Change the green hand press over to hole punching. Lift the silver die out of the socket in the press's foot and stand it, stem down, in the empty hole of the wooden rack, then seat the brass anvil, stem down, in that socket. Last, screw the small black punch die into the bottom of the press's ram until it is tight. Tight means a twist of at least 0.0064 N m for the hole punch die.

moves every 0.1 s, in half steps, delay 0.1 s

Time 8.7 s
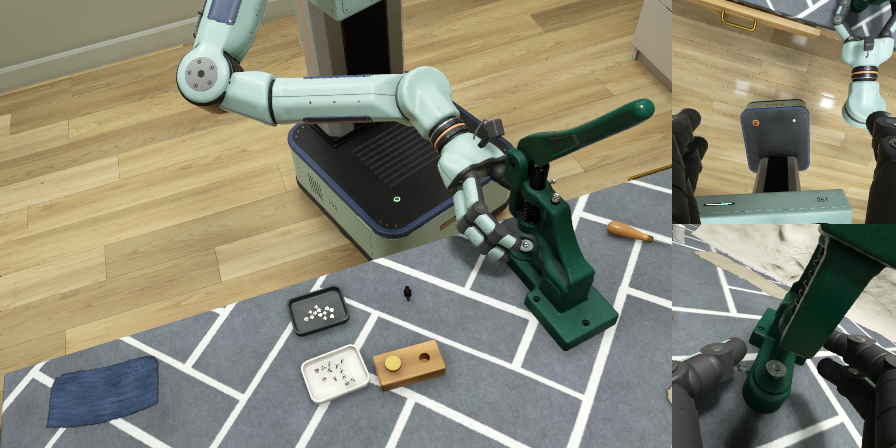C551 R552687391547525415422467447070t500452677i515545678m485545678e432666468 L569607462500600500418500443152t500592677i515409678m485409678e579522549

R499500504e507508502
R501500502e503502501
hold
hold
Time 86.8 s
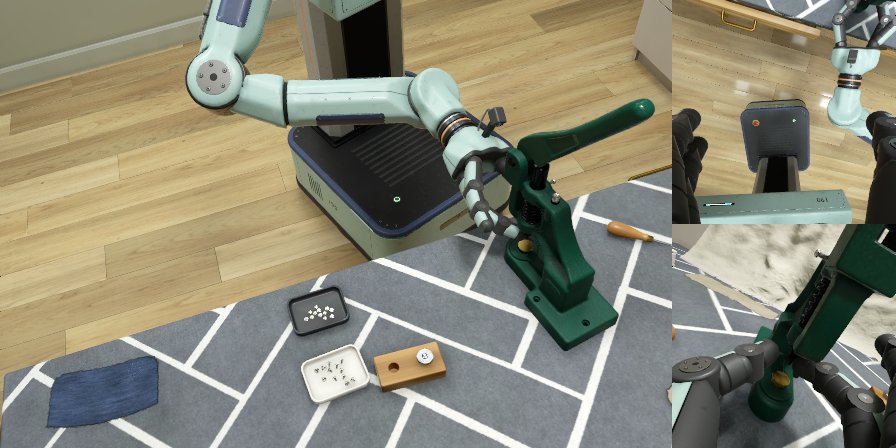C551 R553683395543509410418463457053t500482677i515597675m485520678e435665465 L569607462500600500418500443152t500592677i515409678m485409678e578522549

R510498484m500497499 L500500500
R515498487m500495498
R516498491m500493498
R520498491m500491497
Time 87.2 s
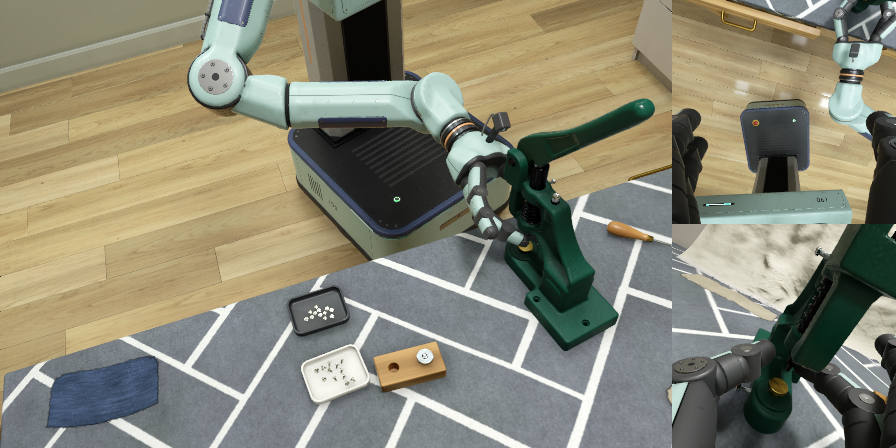C551 R555683391543509410418462457056t500480676i515597675m485521678e437664463 L569607462500600500418500443152t500592677i515409678m485409678e578522549

R520500491m500489497
R502500487m500490497
R479500481
R464500478m500496499
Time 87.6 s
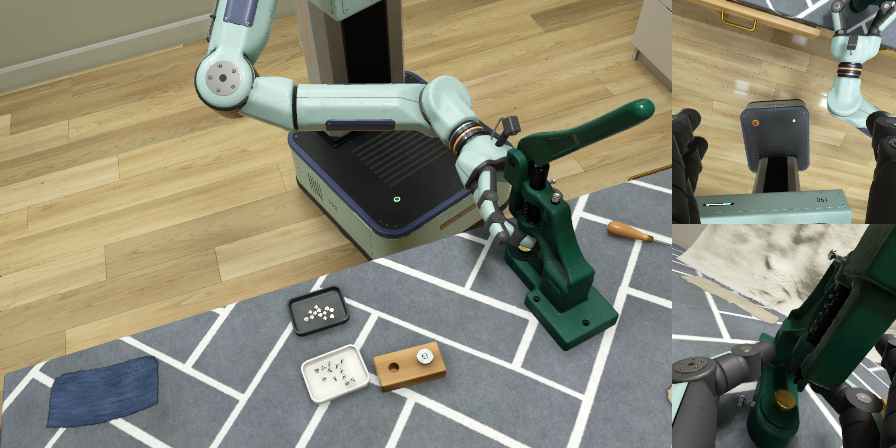C551 R557683389544509410418463456053t500480676i515597675m485515677e440664462 L569607462500600500418500443152t500592677i515409678m485409678e578522549

R460500481m500504501
R477500499m500507502 L502500499
R493500519m500507502 L503500501
R499500523
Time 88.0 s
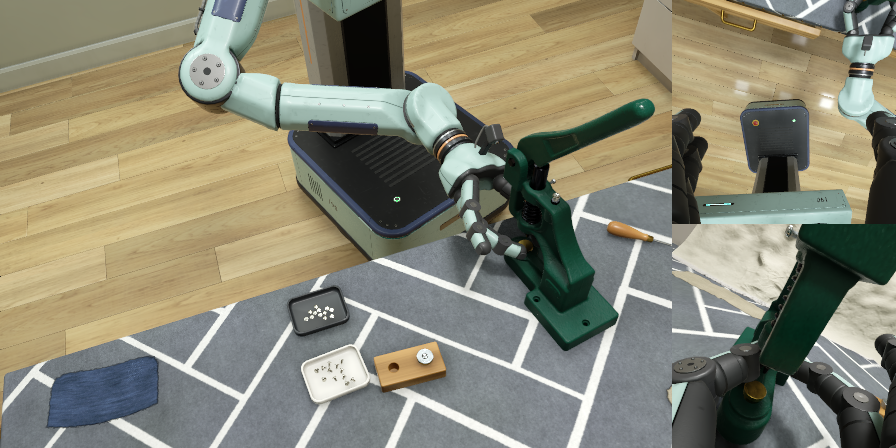C551 R551683386544509411418463456054t500479677i515597675m485514677e434661462 L569607462500600500418500443152t500592677i515409678m485409678e578522549

R499498521t500503500
R495498516
R490500516t500505499
R487500511
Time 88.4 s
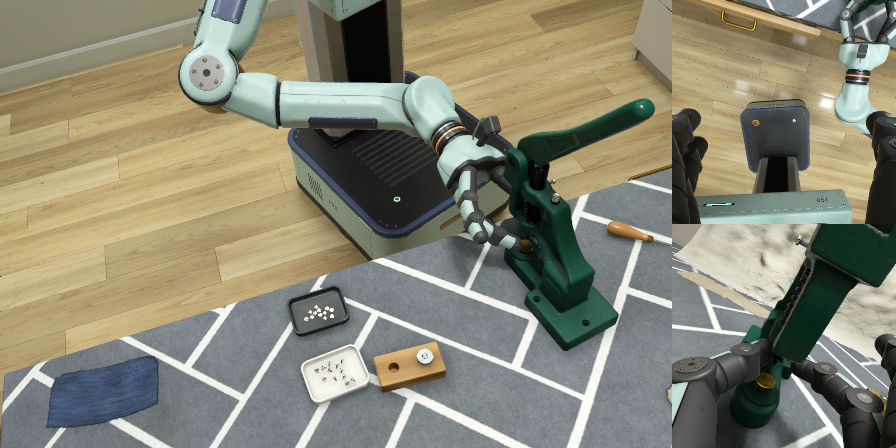C551 R551683390544509411418463456055t500479677i515597675m485518678e433663464 L569607462500600500418500443152t500592677i515409678m485409678e579522549

R486500509t500506497
R499498511
R513498513t500505497
R516498510t500501498
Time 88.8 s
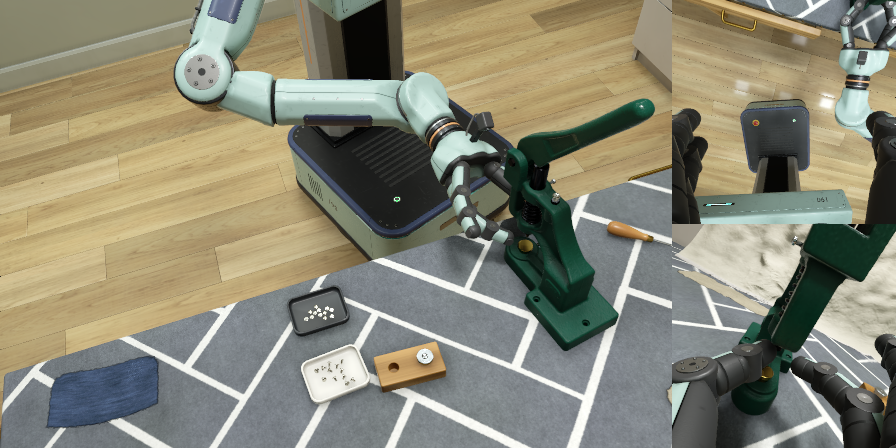C551 R549683393544509411418462456052t500483676i515597675m485518678e431663465 L569607462500600500418500443152t500592677i515409678m485409678e579522549

Rt500497501 L500500500
Rt500496502
Rt500496502
hold
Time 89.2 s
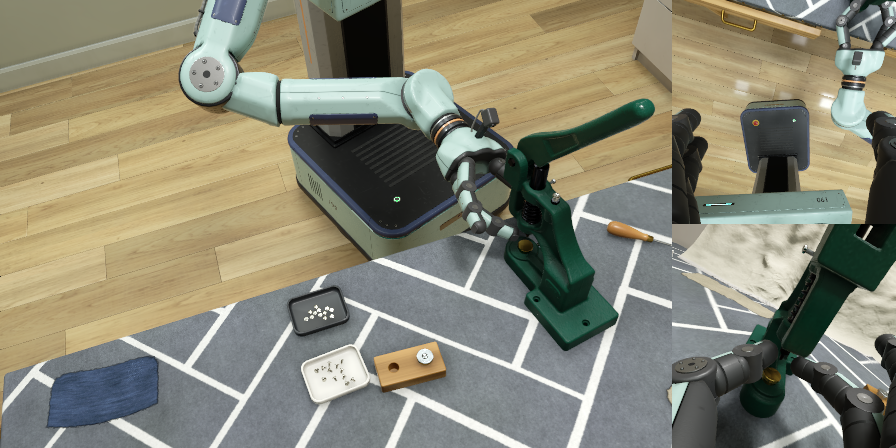C551 R551683394544509410418462456052t500482675i515597675m485518678e433664465 L569607462500600500418500443152t500592677i515409678m485409678e578522549

R507500502t500499501
R519500506e517514501
R522498503e519514500
R511498494
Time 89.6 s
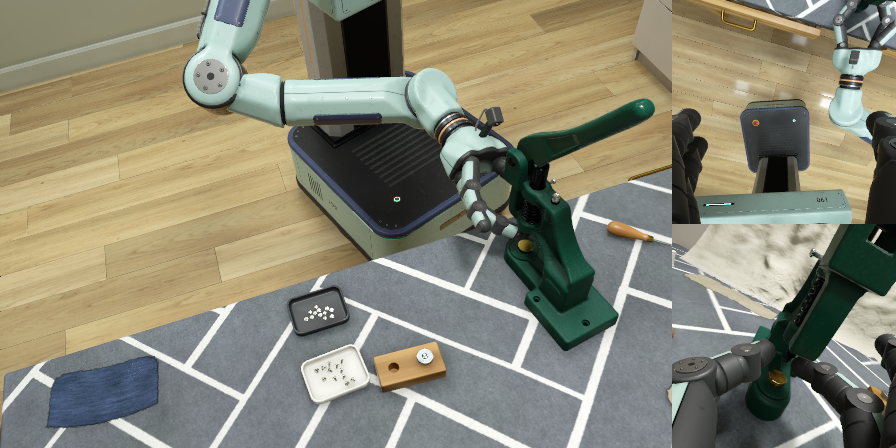C551 R553683395544509411418463456055t500480677i515597675m485519678e434665465 L569607462500600500418500443152t500592677i515409678m485409678e578522549

R504498486
R507498483m500498500
R512498484m500496500
R515498489m500494499
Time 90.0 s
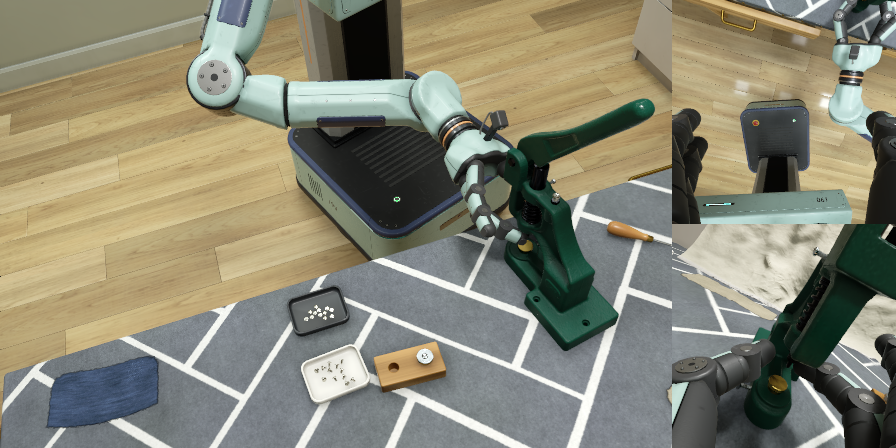C551 R554683392543509410418463457056t500480677i515597675m485521679e436665465 L569607462500600500418500443152t500592677i515409678m485409678e578522549

R518498492m500492498
R525498492m500491497
R513500489m500490496
R490498482m500491496
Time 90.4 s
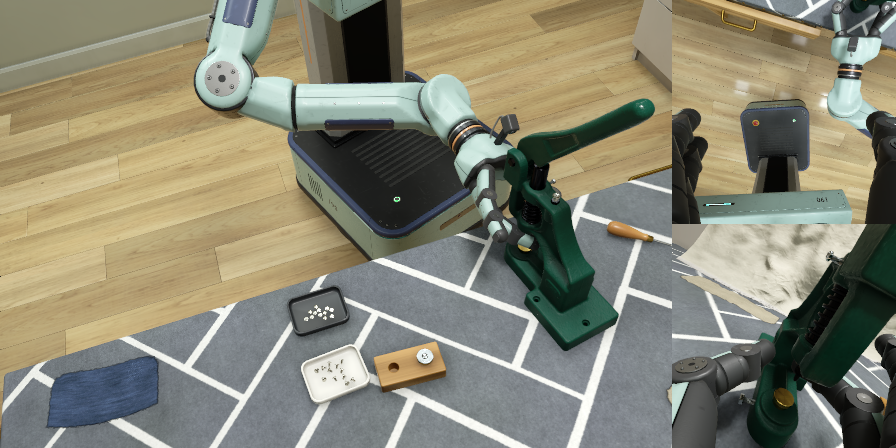C551 R558683390544509410418463457055t500480677i515597675m485518678e440665463 L569607462500600500418500443152t500592677i515409678m485409678e578522549

R470498478m500493496
R459500477m500500499
R467500490m500506502
R486498509m500507503
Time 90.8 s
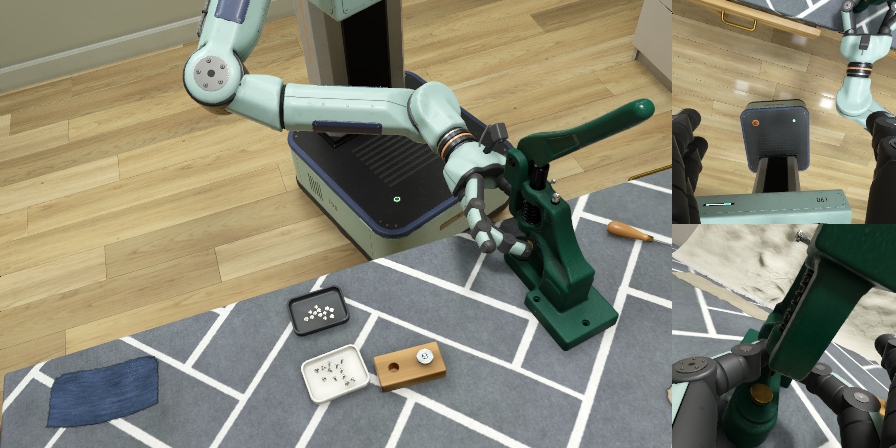C551 R552683386544509410418463456051t500480677i515597675m485512675e436662462 L569607462500600500418500443152t500592677i515409678m485409678e578522549

R497500522
R499500523t500502499
R498500520m500502501
R493500517t500503498m500501501
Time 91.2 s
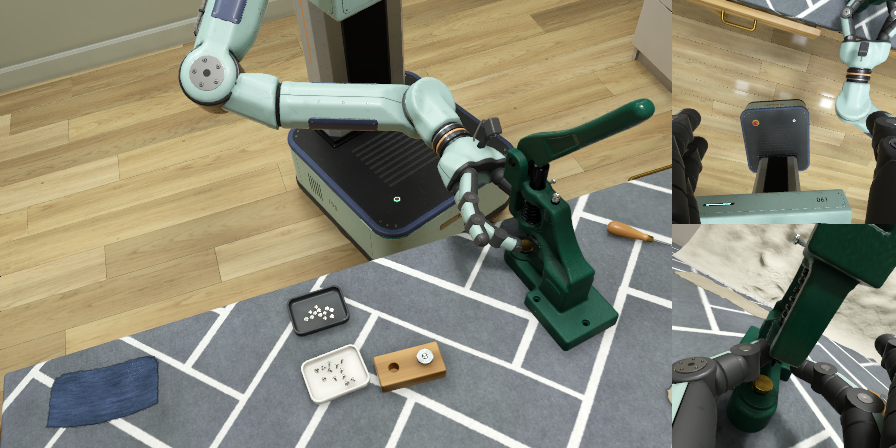C551 R551683390544509411418463456055t500479677i515597675m485518678e434663464 L569607462500600500418500443152t500592677i515409678m485409678e578522549

R488498514t500504498
R485498511t500505498
R492500509
R509498514t500505498
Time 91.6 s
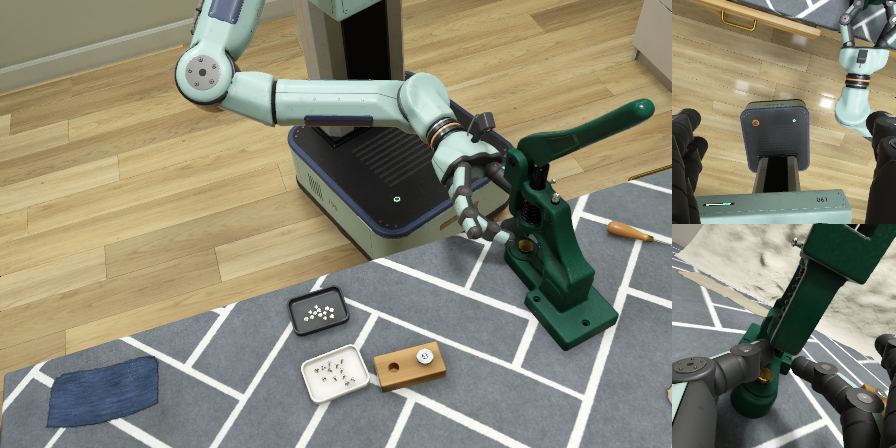C551 R549683392544509411418463456055t500480676i515597675m485518678e431663465 L569607462500600500418500443152t500592677i515409678m485409678e578522549

R517498513t500505499
Rt500500501
Rt500497502
Rt500496501
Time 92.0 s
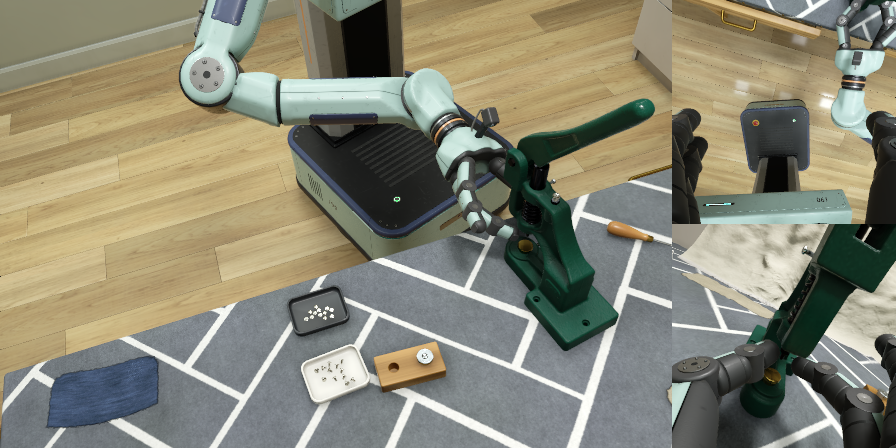C551 R551683394544509410418462456052t500483676i515597675m485518678e433664466 L569607462500600500418500443152t500592677i515409678m485409678e578522549

hold
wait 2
R503500501
hold
hold
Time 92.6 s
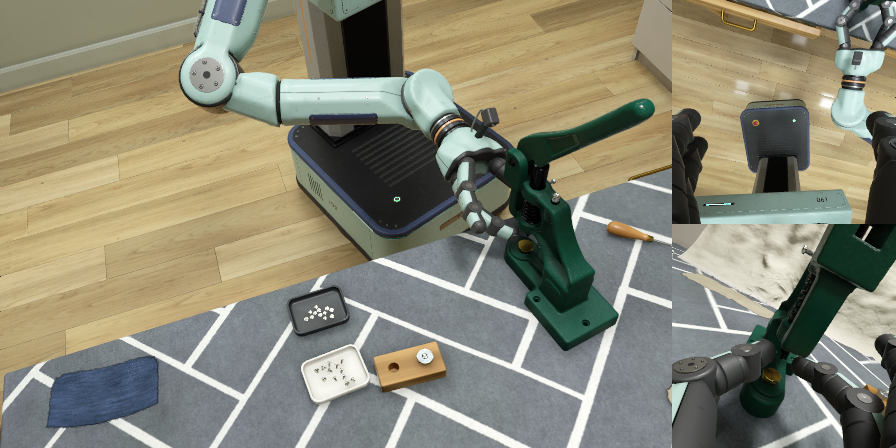C551 R551683394544509410418463456055t500480676i515597675m485518678e433664466 L569607462500600500418500443152t500592677i515409678m485409678e578522549

hold
R503500497499504503500
R504500494496510508500
R510500491494516514500e542512488
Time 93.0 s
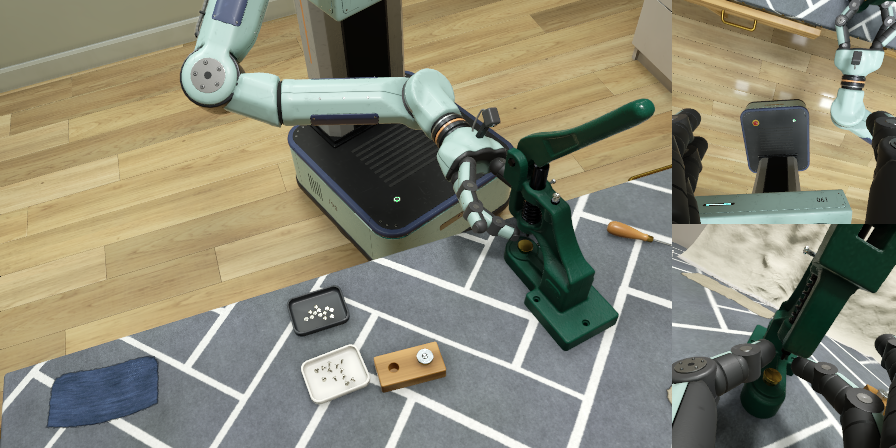C551 R551683394543509410418462457055t500480676i515597675m485518678e434665466 L569607462500600500418500443152t500592677i515409678m485409678e578522549

R511498490494520519500e553504476
R510498491495518516500e550500478
R506500494495514512500e537500486
hold
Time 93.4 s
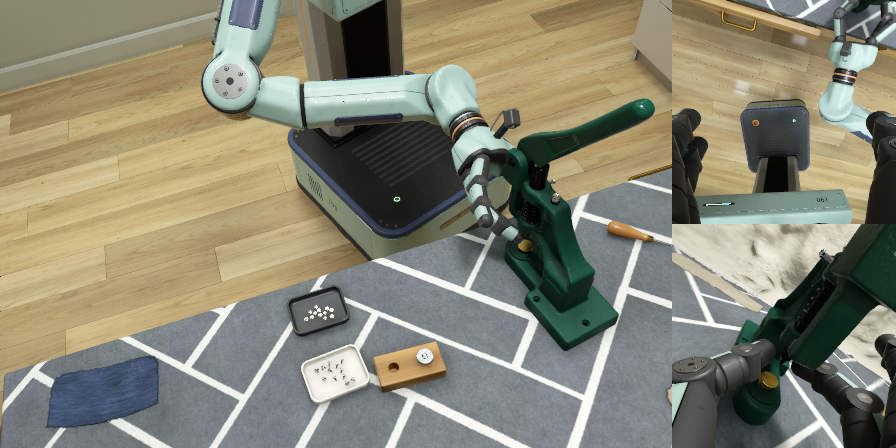C551 R553683392531509405419451469055t500480676i515597675m485518678e443666462 L569607462500600500418500443152t500592677i515409678m485409678e578522549

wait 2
R500498500
hold
R500498500
hold
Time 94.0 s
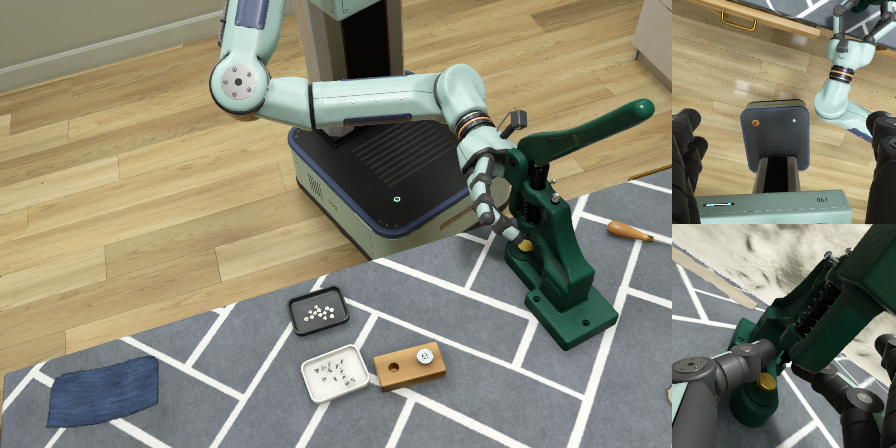C551 R553683391528509404419449472055t500480676i515597675m485518678e446666461 L569607462500600500418500443152t500592677i515409678m485409678e578522549

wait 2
Rt500513495m500490496
hold
Rt500512496m500490496
Rt500511496m500490496
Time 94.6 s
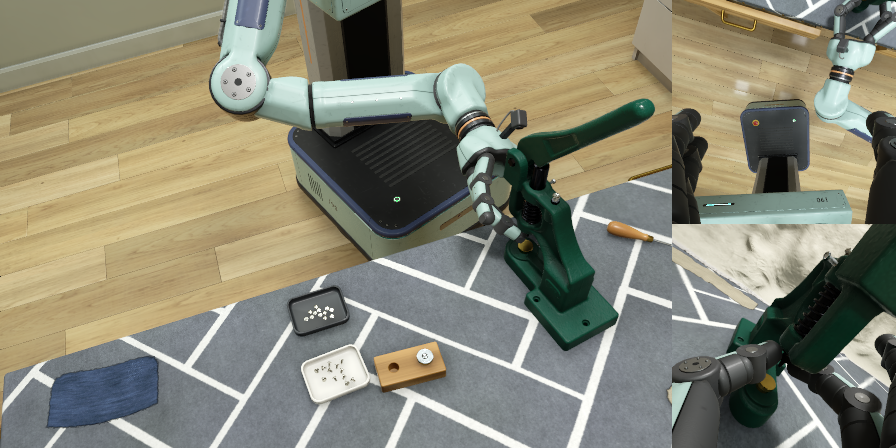C551 R553683391528509404419449472044t500488674i515597675m485514676e446666461 L569607462500600500418500443152t500592677i515409678m485409678e578522549

hold
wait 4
R496498499500484500500
R493498498500470500500
R491498499500462500500
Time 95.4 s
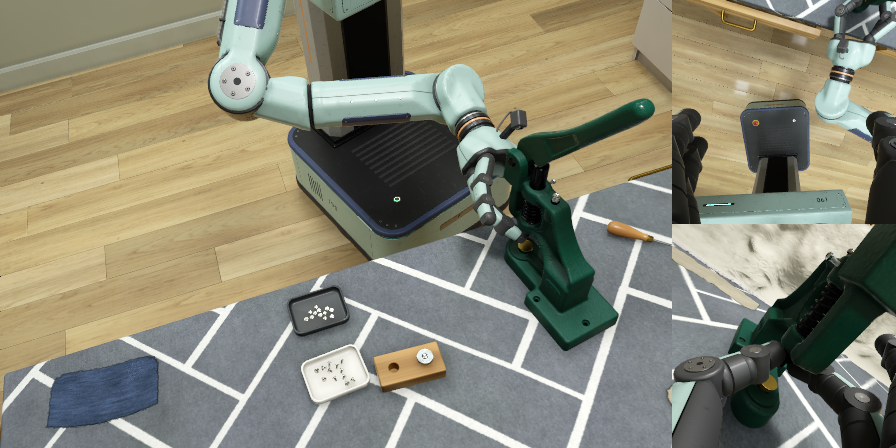C551 R553683391531509405420449469042t500490674i515597675m485514676e443664460 L569607462500600500418500443152t500592677i515409678m485409678e578522549

R492498496500460500500
R492498496500460500500
R492498496500460500500
R492498496500460500500
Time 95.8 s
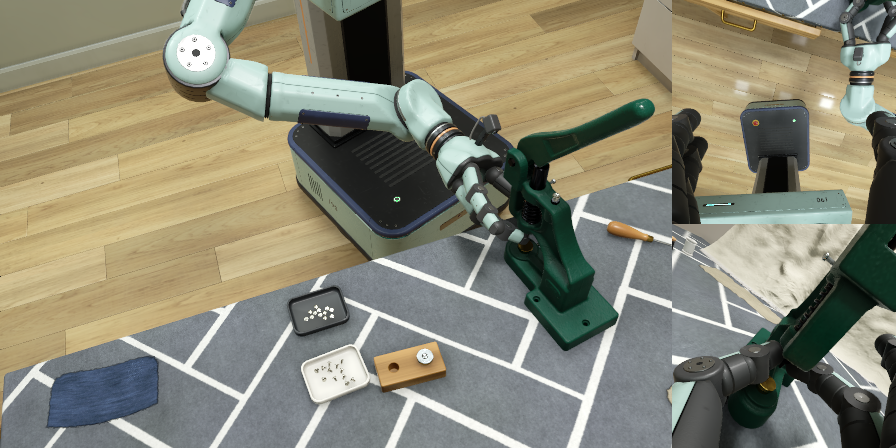C551 R552683391556508417431449449043t500489674i515597675m485513676e431646455 L569607462500600500418500443152t500592677i515409678m485409678e578522549

R492498496501462502500
R495500497501476502500
hold
hold
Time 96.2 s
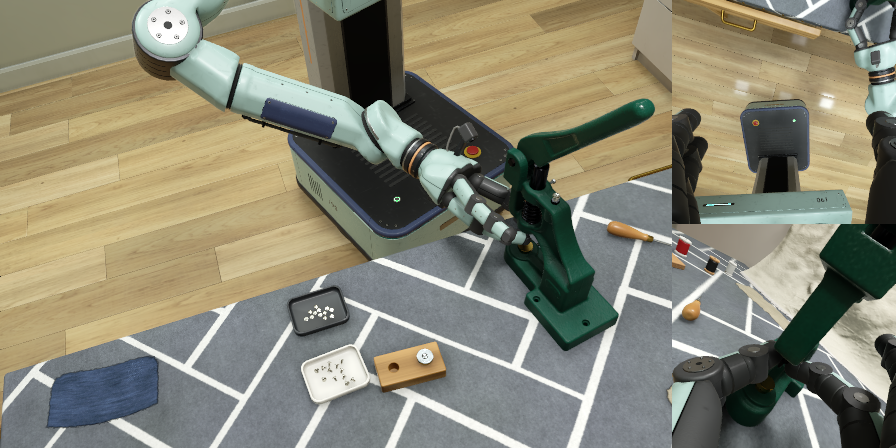C551 R552683391573509433446448434043t500488675i515597675m485512675e424634454 L569607462500600500418500443152t500592677i515409678m485409678e578522549

hold
Rt500494499m500504499
Rt500495498
Rt500495498m500504499
Rt500495500m500505500
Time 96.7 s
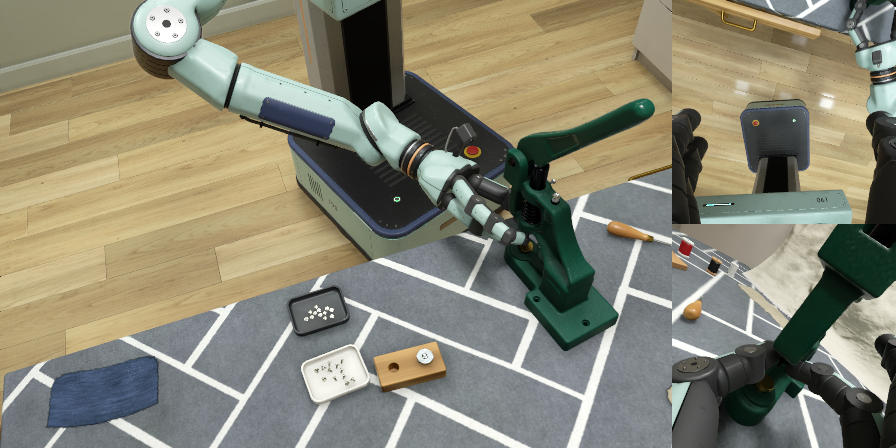C551 R552683391574509433446448434048t500484674i515597675m485514674e424634454 L569607462500600500418500443152t500592677i515409678m485409678e578522549

Rt500496502m500507502
Rt500497503m500504502
Rm500501502
Rt500499502m500499502
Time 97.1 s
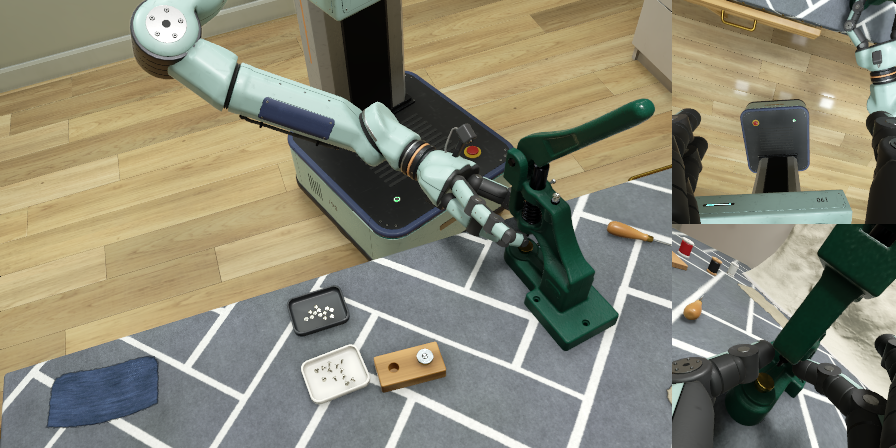C551 R552683391574509433446448434057t500479676i515597675m485520676e424634454 L569607462500600500418500443152t500592677i515409678m485409678e578522549

Rm500500502
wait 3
R495498504
R489498510
R479500519
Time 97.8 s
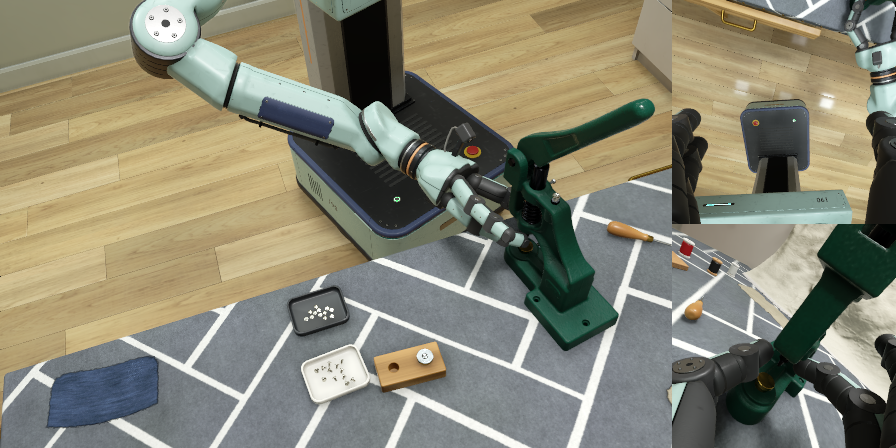C551 R551683392574509433446448434058t500478677i515597675m485520678e424634454 L569607462500600500418500443152t500592677i515409678m485409678e578522549

R471500526
R460498534
R452496539
R443488537
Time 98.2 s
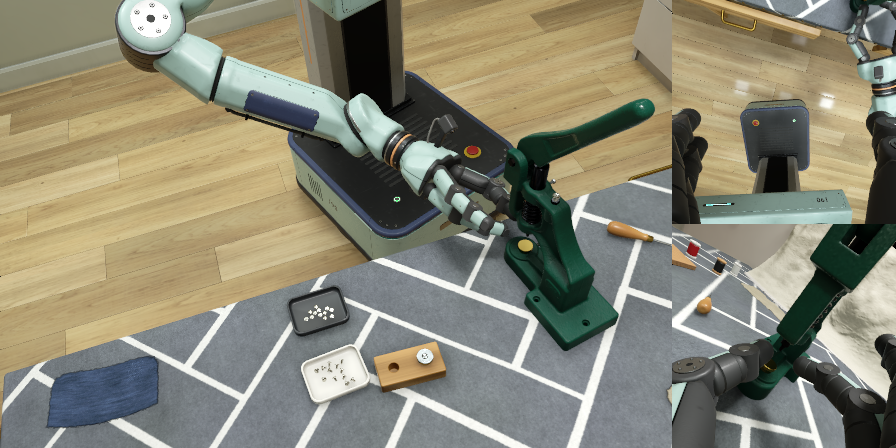C551 R544682398574509433446448434058t500478677i515597675m485520678e418633458 L569607462500600500418500443152t500592677i515409678m485409678e578522549

R437476533
R430464525
R426456520
R429456515
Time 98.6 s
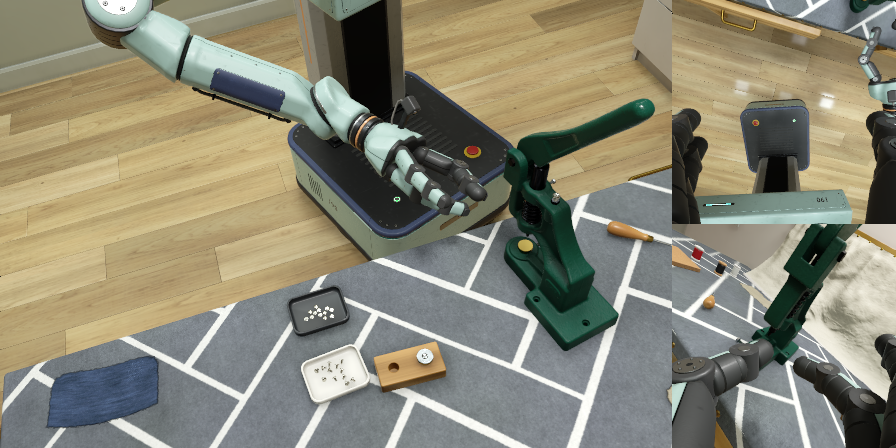C551 R530677404574509433446448434058t500478677i515597675m485520678e406627466 L569607462500600500418500443152t500592677i515409678m485409678e578522549

R440462511
R458472507
R474482504
R488490502
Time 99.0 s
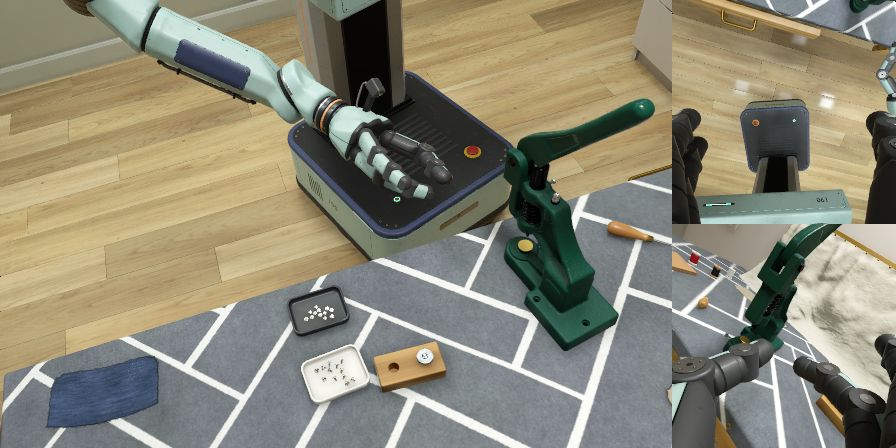C551 R519670406574509433446448433058t500478677i515597675m485520678e396616474 L569607462500600500418500443152t500592677i515409678m485409678e578522549

R496496501
hold
hold
hold
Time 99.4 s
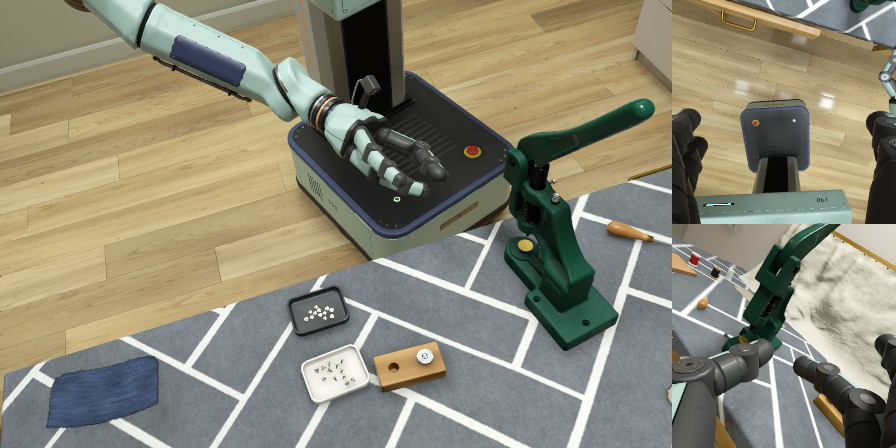C551 R518669407574509433446448433058t500478677i515597675m485520678e395615476 L569607462500600500418500443152t500592677i515409678m485409678e578522549

hold
hold
hold
hold
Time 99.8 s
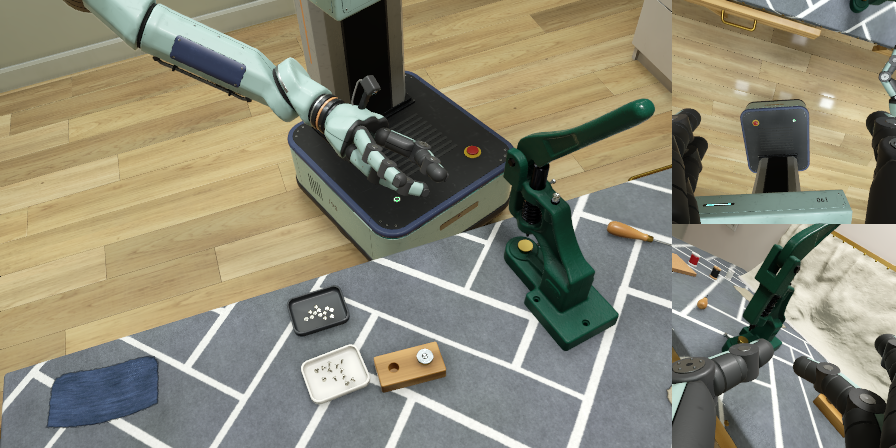C551 R518669407574509433446448434058t500478677i515597675m485520678e395615476 L569607462500600500418500443152t500592677i515409678m485409678e578522549

hold
hold
hold
hold
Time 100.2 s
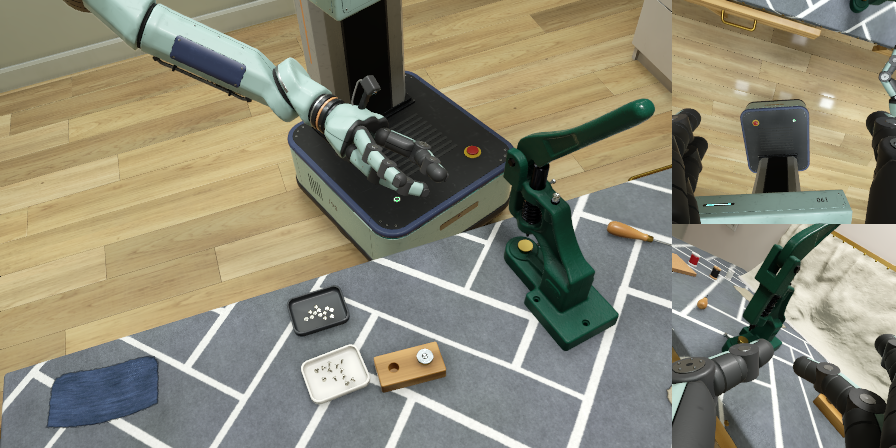C551 R518669407574509433446448434058t500478677i515597675m485520678e395615476 L569607462500600500418500443152t500592677i515409678m485409678e578522549

done
